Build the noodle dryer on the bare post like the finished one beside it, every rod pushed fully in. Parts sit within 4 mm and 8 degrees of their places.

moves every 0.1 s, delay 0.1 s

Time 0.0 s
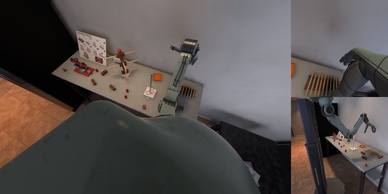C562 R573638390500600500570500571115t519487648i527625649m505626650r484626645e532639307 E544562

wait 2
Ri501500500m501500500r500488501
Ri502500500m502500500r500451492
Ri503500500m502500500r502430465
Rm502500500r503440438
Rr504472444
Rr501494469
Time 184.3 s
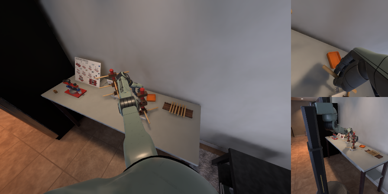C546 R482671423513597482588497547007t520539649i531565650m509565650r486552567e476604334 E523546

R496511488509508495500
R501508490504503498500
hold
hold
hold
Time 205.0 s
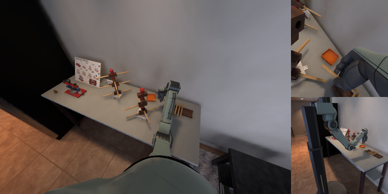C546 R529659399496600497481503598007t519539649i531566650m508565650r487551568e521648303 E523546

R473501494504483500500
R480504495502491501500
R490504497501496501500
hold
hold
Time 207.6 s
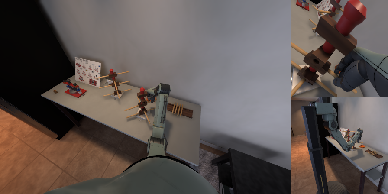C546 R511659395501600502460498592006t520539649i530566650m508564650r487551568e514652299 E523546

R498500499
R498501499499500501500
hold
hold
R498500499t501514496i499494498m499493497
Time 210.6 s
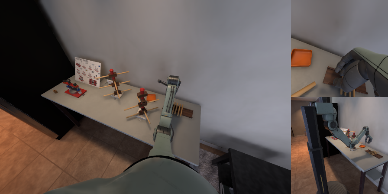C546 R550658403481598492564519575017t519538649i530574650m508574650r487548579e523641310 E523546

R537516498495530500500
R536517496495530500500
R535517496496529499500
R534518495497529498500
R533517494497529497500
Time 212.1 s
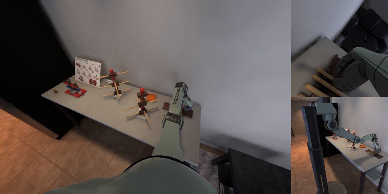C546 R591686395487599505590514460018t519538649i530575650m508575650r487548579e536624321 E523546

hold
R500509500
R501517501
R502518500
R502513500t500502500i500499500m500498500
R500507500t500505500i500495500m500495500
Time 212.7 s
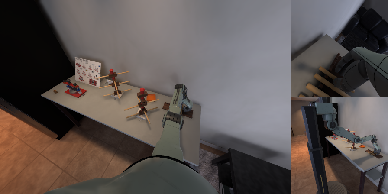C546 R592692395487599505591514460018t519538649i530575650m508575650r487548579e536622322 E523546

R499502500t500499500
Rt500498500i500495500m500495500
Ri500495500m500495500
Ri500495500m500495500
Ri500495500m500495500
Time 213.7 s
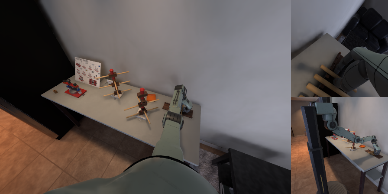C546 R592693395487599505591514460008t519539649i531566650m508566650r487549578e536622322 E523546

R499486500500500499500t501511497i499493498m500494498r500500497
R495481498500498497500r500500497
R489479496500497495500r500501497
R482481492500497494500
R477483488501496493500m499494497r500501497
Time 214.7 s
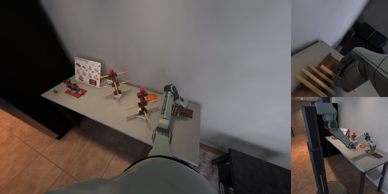C546 R574675385508599508595495470007t519539648i531565650m508566650r487551568e518647304 E523546

R462481472503494491500
R459480470503494491500
R456478470503492491500
R455477471503490491500
R454477471503489491500
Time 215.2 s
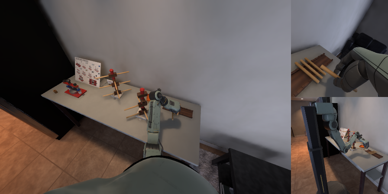C546 R555665372522596516596482480007t519539648i531565650m508566650r487551568e507658289 E523546

R453477472502488491500
R452477474501487490500
R451478478499486488500
R450481484496486487500
R448484492494486485500
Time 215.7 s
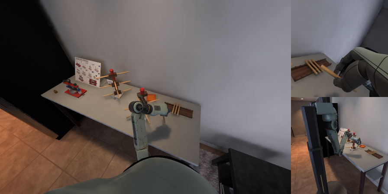C546 R530651358535590526593463502007t519539648i531565650m508566650r487551568e497665272 E523546

R449488498492488484500
R454493503492491486500
R463497507494493489500
R477501509497496494500
R488503509498498498500
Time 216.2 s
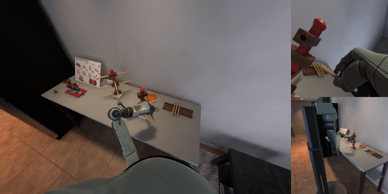C546 R504645357553581524577442526007t519539648i531565650m508566650r487551568e487664270 E523546

hold
R499501501
hold
hold
R500498503501500500500
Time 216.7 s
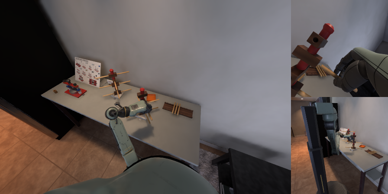C546 R502646359554581523576441527007t519539648i531565650m508566650r487551568e487664271 E523546

R500496506
R500497505
R500499503
R499499503
R499499504
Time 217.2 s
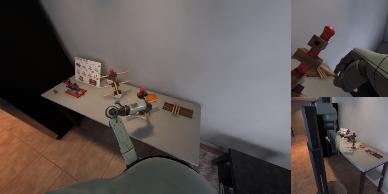C546 R502645361554581524576441527007t519539648i531565650m508566650r487551568e486663273 E523546

R498500505
R498500505
R499500503
hold
hold
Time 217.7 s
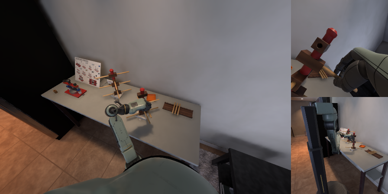C546 R501645363554581524576441527007t519539648i531565650m508566650r487551568e485663274 E523546

R498499505t501513496i498492497m500493497
R496499510t502517495i498491496m500492496
R496500512499499500500
R496500510t502518495
R498499507m499492496
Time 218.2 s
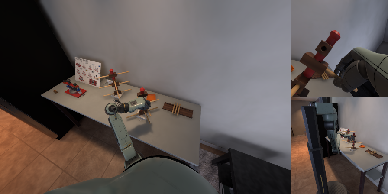C546 R500645367554581524576441528007t519539648i531565650m509565650r487551568e483661277 E523546

R499500503501500500500
R499500502
hold
hold
hold
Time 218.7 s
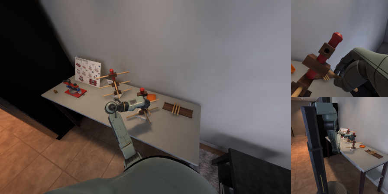C546 R500645369554581524576441527006t518540649i531565649m509565650r487551568e483661278 E523546

R499501502t502509497i499496498m499496498
Rt501500500i500500501m500499500
Rt500499500i500501500m500501500
hold
Rt501500500i500501499m500501500
R500500500t501499500i500501500m500502500
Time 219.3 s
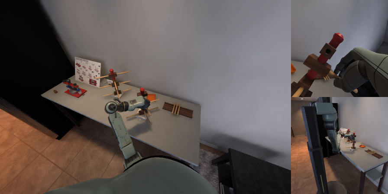C546 R499645369554581524576441528010t517538649i531566650m509567650r487551568e483661278 E523546

R500500500501500500500t501495500i500506500m500506500r500500501
Rt501492499i500510500m500511499r500498505
Rt501495500m500509500r500499506
Rt501499500r500499506
R500499499t501503500r500499506
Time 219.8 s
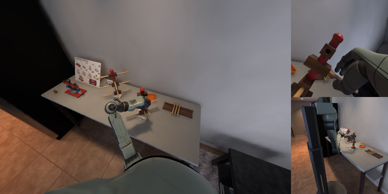C546 R499645369554580525576441527026t519531648i531575649m509576649r487550572e483661278 E523546

R498492495499500501500r500499505
R497486492497499502500i500501500r500499504
R503486496493497503500
R510488503490495505500
R516490508488493506500r500500501
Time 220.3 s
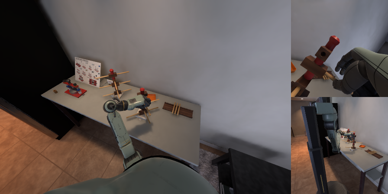C546 R499641367551583522577444532025t520534648i531578650m509578650r487549579e482660280 E523546

R519492510487490505500i500499500m500498500
R522493513485487504500t500504500i500497500m500497500
R524494516483484504500i499499500m499498499r500500499
R526497519481481503500t500500501m500499500r500499500
R527501521481479502500t500501500i500499500r500499500
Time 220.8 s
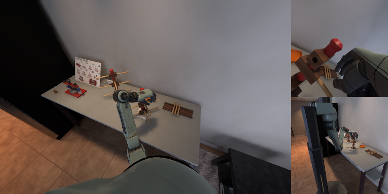C546 R509637373540592507571465561020t520537648i531576650m508575650r487549580e487656291 E523546

R528505521481478501500t500505499i500498500m500497500r500500499
R528509520481477500500t500501500i501500500m500499500r500501500
R528513520482476500500t500501500i500501500m500499500
R528516519482476501500t500498500i500500501m500501500r500500501
R529519518483476502500t500499500i500499500
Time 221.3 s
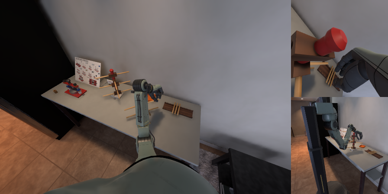C546 R526641384540591487534499594017t520538648i531576650m508574650r487549579e501649304 E523546

R530521517483475503500
R531523515484475504500
R531524514486475505500
R530526512488474506500
R530526511489474507500
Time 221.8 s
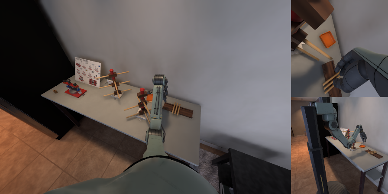C546 R541652391542588478492528596018t520538648i531575650m508574650r487548580e513644309 E523546

R530527510491474509500
R529527509493473510500
R528527507495474511500
R526526506497475512500
R523524505500477512500
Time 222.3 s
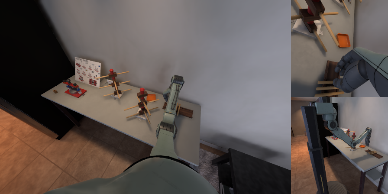C546 R557666397538591484442537573018t519538648i531575650m508574650r487548580e529636314 E523546

R520523504502480511500
R517523502503482511500
R515522501505483511500
R511521500505488509500
R506520499503494505500
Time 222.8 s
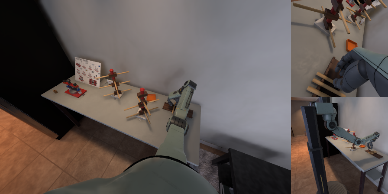C546 R567679399521598498413519545018t519538648i531575650m508574650r487548580e543625316 E523546

R502514499501497502500
hold
R500500500
hold
hold
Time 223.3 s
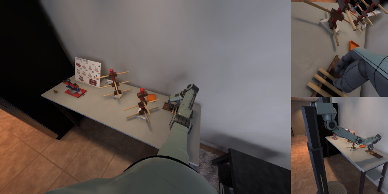C546 R568685399516599502409514540018t519538648i531575650m508574650r487548580e546623317 E523546

R500506501
R499515502
R498518502500499499500
R498516501t500499500i500501500
R499510500500500500500t500503500i500497500m500497500
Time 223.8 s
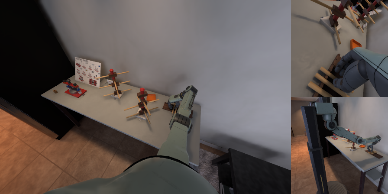C546 R568690400516599502409514539018t519538648i531575650m508574650r487548580e546622318 E523546

Rt500499500i500496500m500495500
R501500500
Ri500496500m500495500
Ri500496500m500495500
Ri500496500m500495500
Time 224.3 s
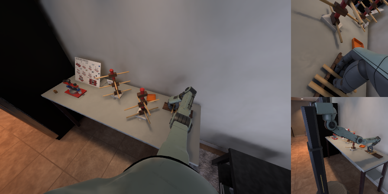C546 R568693400516599502409514539014t519537648i531571650m508569650r487548580e546621318 E523546

Ri500496500m500495500
Ri500496500m500496500
Ri500495500m500499500
Rt500503500i499500500m500499499
Rt501507499i499499499m499497498r500500498
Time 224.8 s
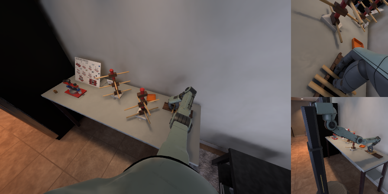C546 R568693400516599502409514539010t519536649i531565650m508564650r487548580e546621318 E523546

Rt501512497i499498498m499495497r500500496
R500494500t501512497i499496498
R499485500500501500500t501512497i499494498m500494498r500500496
R496476503497504498500r500500497
R491470508494509495500r500500497
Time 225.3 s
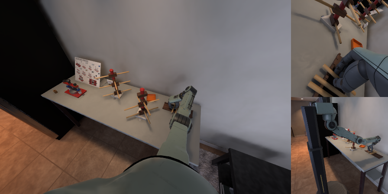C546 R568690400516599502409514540007t520538648i530565650m508564650r487548576e546622317 E523546

R485465515493515493500m499493497r500501497
R480464519492519492500
R477464520493522491500r500501497
R475466521495524491500
R472468520497525491500r500501497
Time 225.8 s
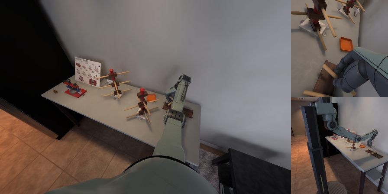C546 R560671407526595483428531562007t520538649i531565650m508563650r487550571e537619324 E523546

R470469520498525491500
R468472519500525492500
R467474519502525492500t500512497r500501499
R465476519503525492500
R464477518505525493500
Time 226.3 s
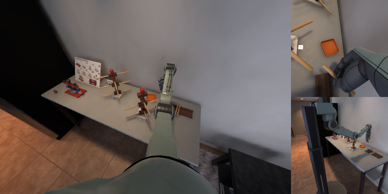C546 R543655418529590467470541586007t520538649i531565650m508563650r487551568e523613332 E523546

R462479517507525493500
R462481515508524493500
R461483513508524494500
R460484512510524494500
R460487509511524494500
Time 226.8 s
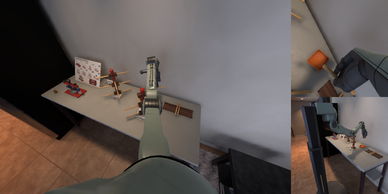C546 R520643428523591466524529593007t519538649i531565650m508563650r487551568e502607337 E523546

R460490506511524494500
R461493503512523493500
R462497500513523492500
R463502496514523492500
R465505492514522492500
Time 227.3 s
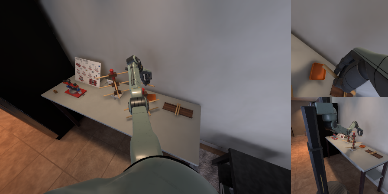C546 R501639430522595476562506579007t519538649i531565650m508563650r487551568e487606336 E523546

R467508488515521491500
R470510485516520489500
R473511482515518489500
R478510482514514490500
R487509484511509493500
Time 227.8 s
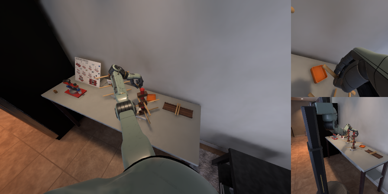C546 R483643424533594494584473546007t519538649i531565650m508563650r487551568e470609330 E523546

R495509486506505496500
R500505491i499496499
R501502496500501500500
hold
hold
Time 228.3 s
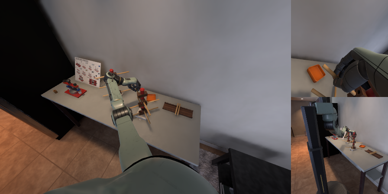C546 R480646419540592501586462534007t519538649i531565650m508563650r487551568e467615325 E523546

R503497498497496500500
R506494496496493499500
R506496496498495499500
R503498497499498500500
R501500497
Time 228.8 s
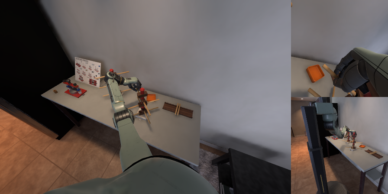C546 R482645418541591501583463541007t519538649i531565650m508563650r487551568e468620323 E523546

R501500497
R502500495
R502499494
R502500496
hold
